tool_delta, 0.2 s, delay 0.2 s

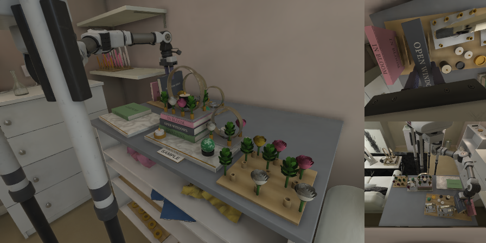R -87 180 1130, 5 100 5, 72 0 -69, 29. Base. Camera 351, -3 39 92, 100 7 0

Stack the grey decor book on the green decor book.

R426489481493524456487 B500500500
